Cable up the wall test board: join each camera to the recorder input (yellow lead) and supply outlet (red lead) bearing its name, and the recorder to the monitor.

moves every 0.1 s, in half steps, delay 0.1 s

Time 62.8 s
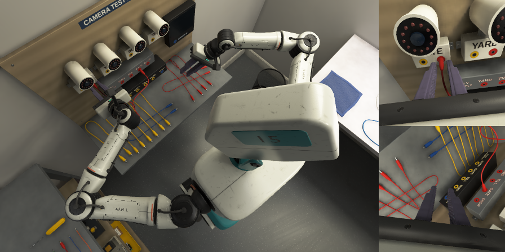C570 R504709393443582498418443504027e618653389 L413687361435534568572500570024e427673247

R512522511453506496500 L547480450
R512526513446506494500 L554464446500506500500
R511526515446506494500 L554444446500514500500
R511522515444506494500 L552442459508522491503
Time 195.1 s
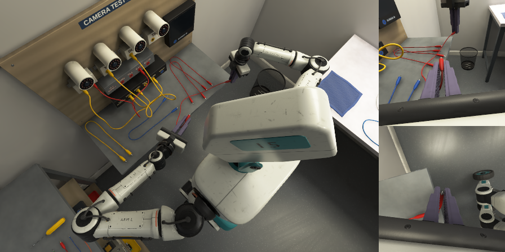C570 R570743409499600500537500407010e642677381 L508724341545536582588500452010e431680232

R434408510516460512500e463498524 L411438498502482499500
R431408488521452514500e476490516 L403434503502476499500
R429412472520448519500 L395438513502466499500
R427422466519446521500 L396446528502454501500
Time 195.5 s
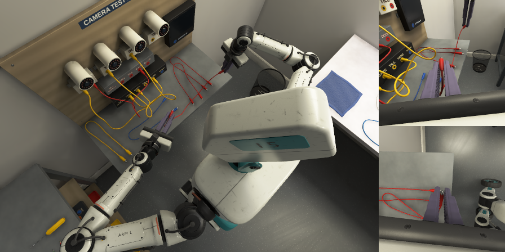C570 R555723409488599511563516424010e634678386 L487710342532535588594500466010e432666220

R421430461516446524500 L413468544501444502500
R416434459515446527500 L437484553501438502500
R412440458513446527500 L456494553502436501500
R412444458509446529500 L469498547502436499500
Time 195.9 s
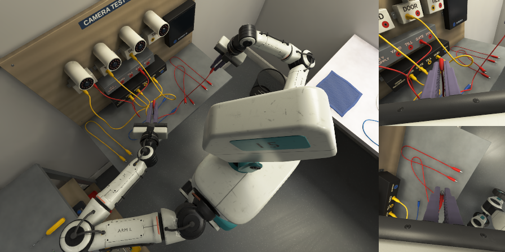C570 R538707401466593514583537458010e629678389 L470705351493535593600501507010e432665225

R417448461508448527500 L475500541502436499500
R426454464507454523500 L476502539502436501500
R443466471505466517500 L466504546501442502500
R461478481504478513500 L454506554500450500500
